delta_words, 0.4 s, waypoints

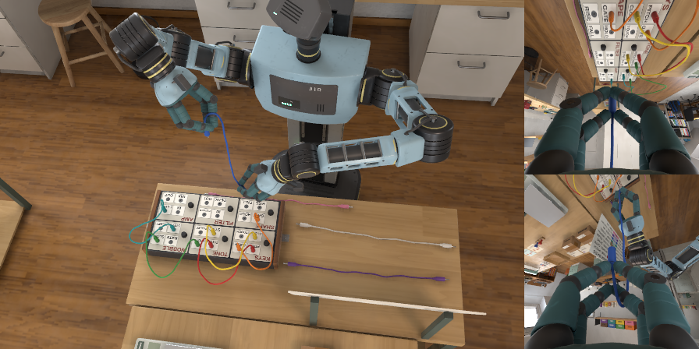R -178 819 576, 51 76 -40, 61 0 79, 1, tips 19 -8 131, 19 10 131, -19 6 130, -19 -6 130. L -123 1121 581, -67 74 9, -14 0 -99, 0, tips 19 4 131, 19 -7 132, -19 -8 130, -19 11 130. Base. Camera 1383, -7 87 48, 100 8 0

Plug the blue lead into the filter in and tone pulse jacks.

R up 1 near 1 tipaway 0 close 1t500510496i500485494m500489494r500511495 L tipaway 0t499491496i500514493m500511495r500490496 B510446502
